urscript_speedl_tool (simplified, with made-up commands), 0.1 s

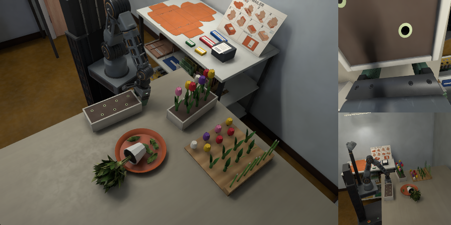R -116 1031 948, -18 98 -10, -54 -1 84, 72. Base. Camera 1058, 4 77 64, 100 -5 0

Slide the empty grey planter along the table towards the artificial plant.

speedl(in_tool([0.170, 0.000, 0.035, 0.00, 0.00, 0.00]), a=5)
rq_move(60)
set_base([0.000, 0.000, 0.00])
